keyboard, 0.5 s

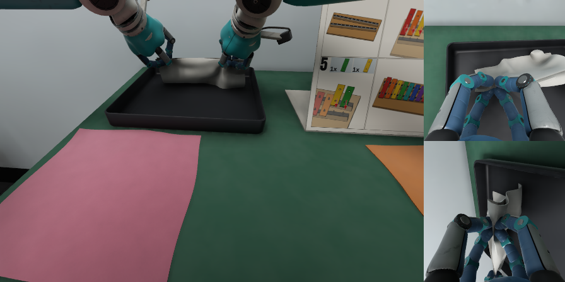R 50 146 490, -11 72 69, -74 41 -54, 6, tips 0 -11 120, 8 0 119, 0 9 120, -10 0 120. L -120 145 500, 24 72 66, 73 -58 37, 4, tips 0 10 120, 10 0 121, 0 -8 120, -7 0 120. Base. Head 4 40. Camera 226, 0 64 77, 100 0 0

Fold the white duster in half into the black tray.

R> a2 f22 s28 k3 x6 L> a2 f23 s28 k3 x4
